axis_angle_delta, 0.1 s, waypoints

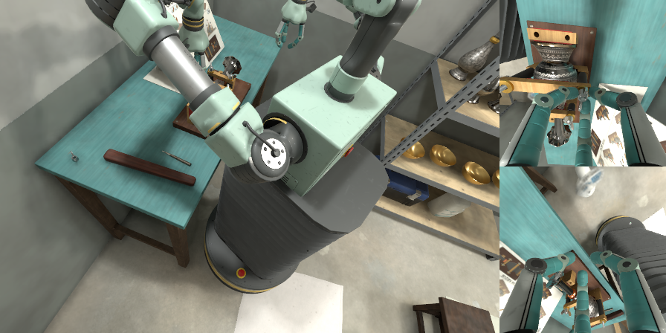R 386 -338 1030, 0 0 -100, -76 65 0, 28, tips 0 -22 147, 19 11 147, -19 11 147. L 483 29 985, 0 0 -100, 51 86 0, 16, tips 0 19 147, 13 -8 147, -13 -3 149. Base. Camera -84 478 1522, 27 -50 -83, -71 -68 18

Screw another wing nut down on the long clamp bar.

right position: 0.0 0.1 0.0; rotation: -0.99 0.01 0.12 0.1; thumb: 0.0 0.0 -0.1; index: -0.1 -0.1 0.0; middle: 0.0 0.0 0.0
left position: -0.3 0.0 0.0; rotation: 0.00 0.00 -1.00 48.3; gripper: 0.0; thumb: 0.0 -1.5 -0.6; index: -1.9 1.1 -1.1; middle: 2.2 0.8 -1.4
base: 0.0 0.0 0.0
